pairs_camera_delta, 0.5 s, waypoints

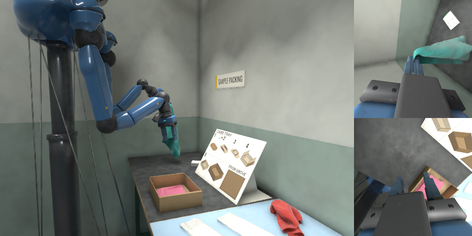R -37 112 1169, 17 97 18, 89 -8 -44, 49. L -55 -98 1466, 78 56 29, -54 83 -14, 3. Base. Camera 462, -1 -100 -10

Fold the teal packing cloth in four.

R: position x=-6 y=+12 z=+9 rotation rx=+9.4 ry=-2.7 rz=-2.3 | L: position x=+3 y=-2 z=-3 rotation rx=-15.2 ry=-9.6 rz=-4.2 grip=+1 | base forward=+0 left=+0 turn_left=+0.0
